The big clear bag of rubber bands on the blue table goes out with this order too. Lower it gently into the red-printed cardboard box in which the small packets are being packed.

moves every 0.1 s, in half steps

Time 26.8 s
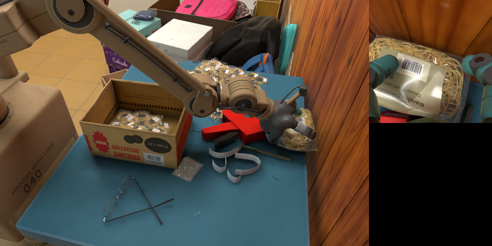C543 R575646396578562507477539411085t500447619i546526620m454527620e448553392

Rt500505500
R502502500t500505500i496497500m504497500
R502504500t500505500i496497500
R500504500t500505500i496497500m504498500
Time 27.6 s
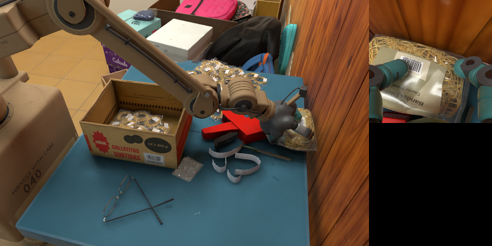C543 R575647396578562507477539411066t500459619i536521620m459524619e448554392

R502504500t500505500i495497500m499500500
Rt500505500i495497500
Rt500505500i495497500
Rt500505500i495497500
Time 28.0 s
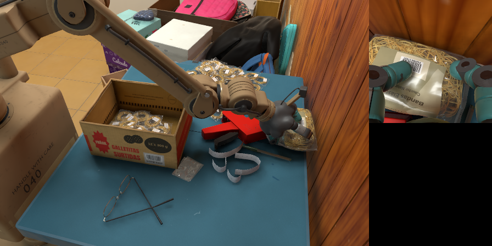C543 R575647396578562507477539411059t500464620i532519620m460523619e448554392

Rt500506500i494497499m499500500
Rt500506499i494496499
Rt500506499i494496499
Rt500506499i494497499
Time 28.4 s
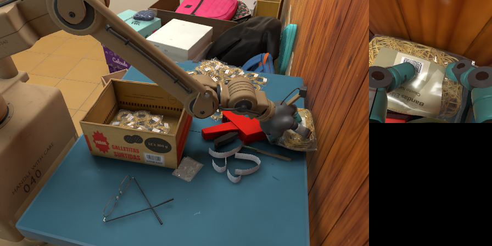C543 R575647396578562507477540411053t500468620i528516620m459523619e448554392

Rt500506499i495497499
Rt500501499i494497499
hold
Ri494497499
Ri494496499
Rt500501500
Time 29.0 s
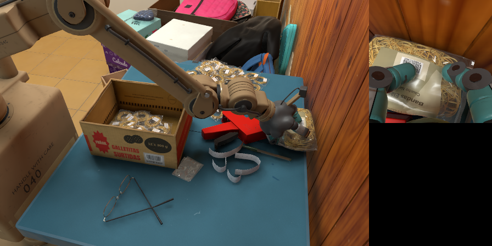C543 R575647396579562507477540411050t500468620i524514621m459524619e448554391

Rt500510496i487493492m512493497
R500504500t500519490i477487480m524486490
Rt500525483i472484469m532482481
Rt500520486i476486474m529483482
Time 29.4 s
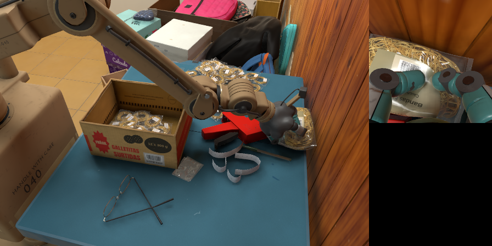C543 R575648396579561507477540411020t500485611i510506612m470517616e448554391

Rt500513491i482489480m524486484
Rt500505498i485492485m521488486
Rt500504500
Rt500505498i484491484m520488486
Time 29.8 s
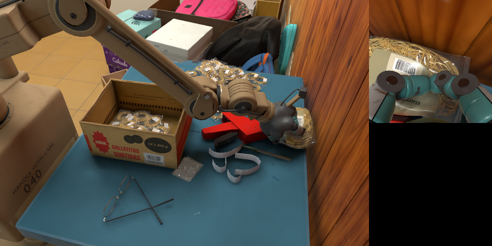C543 R575648396579561507477540411013t500490610i508504613m473516616e448555391

Rt500506497i481489484m521488485
Rt500506496i479488484
Rt500507495i478487481m521488484
Rt500509493i478487477m521488484
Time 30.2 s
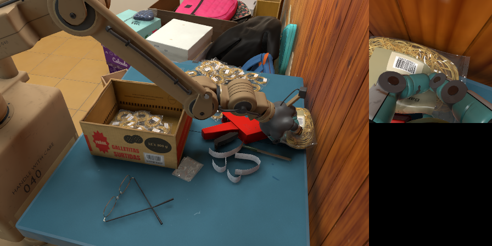C543 R575648396579561507477540411011t500489613i505503617m474515617e448554391

Ri478487473m522488483
Rt500514490i477487470m524486481
hold
Rt500514490m524486481
Rt500515489i476486469m524486480
R500494500i476486468
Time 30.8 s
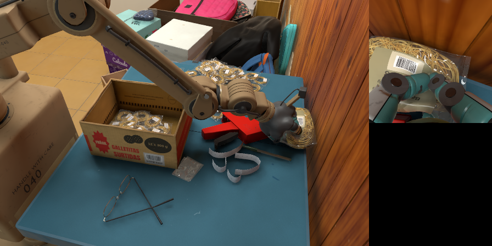C543 R575648396579561507477540411008t500490614i505503617m476514617e448554391

R496478501t500515488m524486479
R494462499t500516487i475486466
R492450499m525486478
R490444497
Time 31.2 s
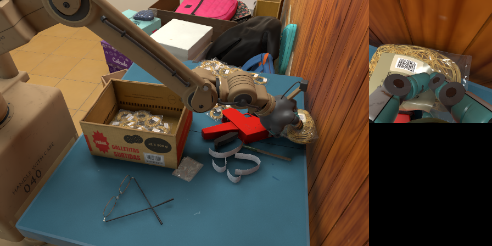C543 R574641396579561507477540411008t500491615i506503617m476514618e446549391

R488440500t500516486
R488440500
R488442500t500517485
R490444499
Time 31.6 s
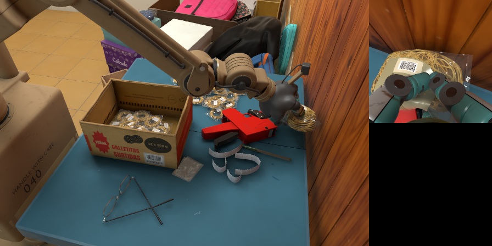C543 R571629396579562507477539411008t500491615i506503618m477514618e441539391

R492452499i474485465m525486477
R494464499
R496480499
hold
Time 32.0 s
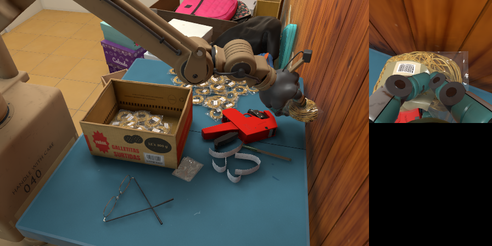C543 R570622396579561507477539411008t500491616i506504618m477513618e438534391

hold
R498496500
hold
hold
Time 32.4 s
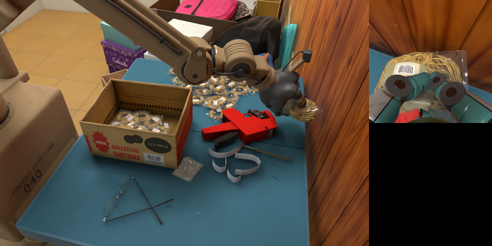C543 R570622396579561507477539411008t500491616i506504618m477514618e438534391

hold
R480486503500492502500i474485464
R460474503497484504500
R442462504493478505500
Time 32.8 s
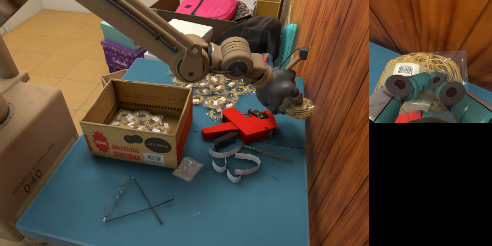C543 R566619396577563510482537409008t500491615i506504618m476514618e436530391

R432456507493472507500
R428454507491468509500
R428456507491466511500
R428456507491468511500
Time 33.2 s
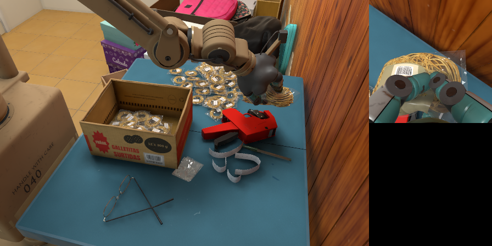C543 R551610398569569522501530405008t500491615i506504618m476514618e425518389

R424452508491470509500
R418448509493472507500
R411446510493474507500
R405454511493476509500
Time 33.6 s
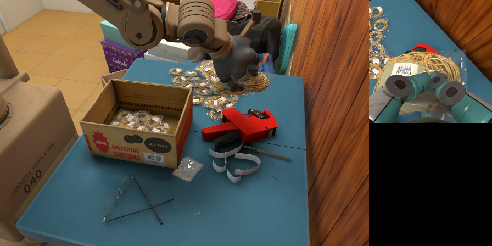C543 R534600400559574531519524405008t500491615i506504618m477514618e411506388

R405464511493474509500
R414476509493470509500
R422484506491468511500
R422490506489468511500
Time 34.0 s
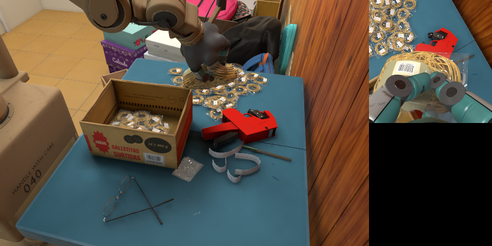C543 R515595402547580537538519409008t500491616i506504618m477513618e398499388

R418494509489468511500
R415496511491466511500
R414498509491466511500
R413500510489466511500
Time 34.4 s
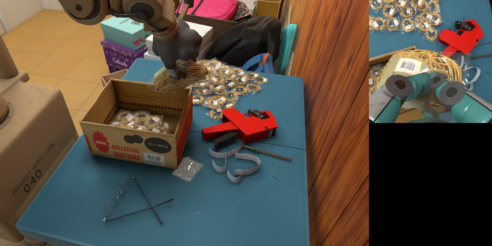C543 R496595404532586540557516420008t500491616i506504618m477513618e389495389

R413500510489466511500
R413498510489468511500
R416498509489468511500
R432498507491474511500
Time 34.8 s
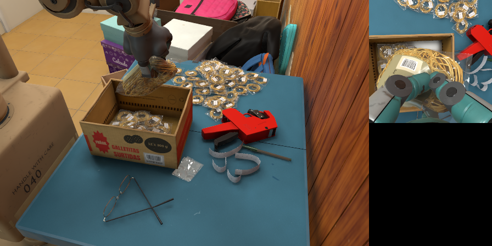C543 R477595406516591538574514435007t500491616i506504618m477513618e378493390

R452498506495480509500
R474496503
R490496499498496502500
hold
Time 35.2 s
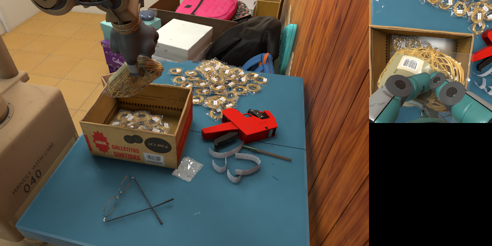C543 R471595407510592537580515441007t500492615i506504618m477513618e375492390

hold
R500496500500500502500
hold
hold
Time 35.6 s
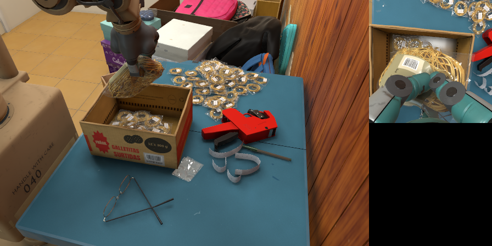C543 R471595407509592537580516442007t500492615i506504618m477513618e375492390

R500520502
R500544502
R503562504
R501572504
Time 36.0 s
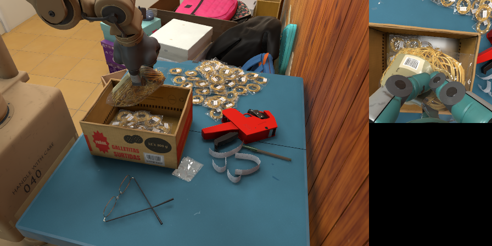C543 R471604407509592537580516442007t500492615i506504618m478513618e383494390

R501578504
R501578504
R501570504
R500558502
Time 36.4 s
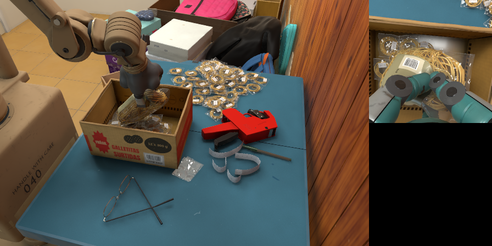C543 R471622409509592537580516442007t500492615i506504618m478513618e399499390

R500544500
R502534498
R502528498
R502528498
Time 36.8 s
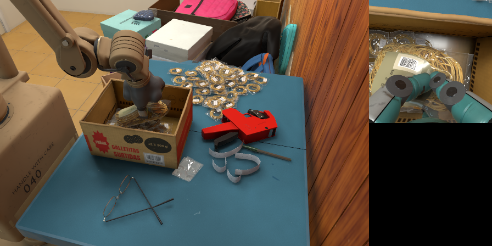C543 R472631408509592537580516442007t500492615i507504618m477513618e408504390

R502528498
R501530496
R501528496
R502524498
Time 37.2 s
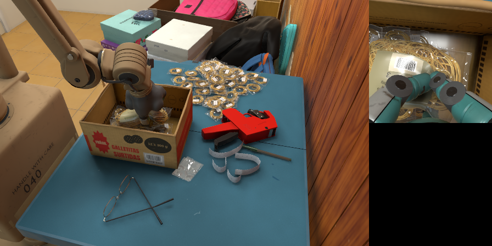C543 R472638408508592537580516442007t500492615i507504618m477513618e414508389

R500514500498500500500
hold
R500502500
hold
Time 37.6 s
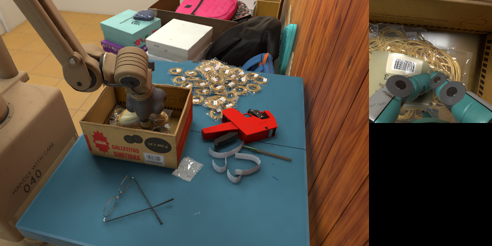C543 R472639407508593537579516442007t500492615i507504618m477513618e416510389

hold
hold
R500502500t500509492i479488475m520489483
R500502498t500489503i495497493m500500498
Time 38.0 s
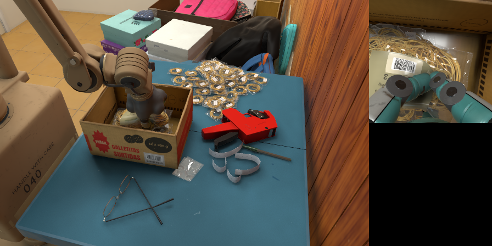C543 R473640407508592537579517442007t500492615i507504618m477513619e416510389

R499502496t500467507i516509503m476514502
R499502496t500446505i539522504m470517500
R499502496t500445502i551529499m470517498
Rt500455494i547527494m478513496
